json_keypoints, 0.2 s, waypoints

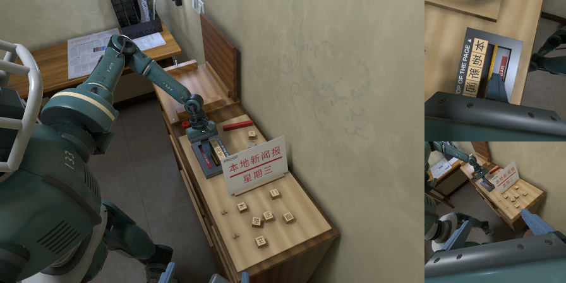R 429 -96 1230, -10 76 -64, 99 5 -10, 110. L 297 436 879, 21 -32 -92, -85 -53 -1, 0. Base. Camera 497 -215 1697, -18 65 -74, 98 17 -8
{"right": {"points": [441.4, -187.4, 1307.2, 364.6, -99.5, 1236.5, 493.8, -92.9, 1223.8]}, "left": {"points": [272.3, 475.1, 989.3, 289.0, 430.9, 878.6, 306.0, 441.5, 878.7]}, "base": [0.0, 0.0, 0.000]}

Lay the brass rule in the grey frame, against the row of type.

{"right": {"points": [441.5, -187.4, 1307.1, 364.7, -99.5, 1236.5, 493.9, -92.9, 1223.7]}, "left": {"points": [280.0, 480.3, 990.0, 297.0, 436.0, 879.3, 314.3, 446.7, 879.5]}, "base": [0.1, -0.2, 0.000]}
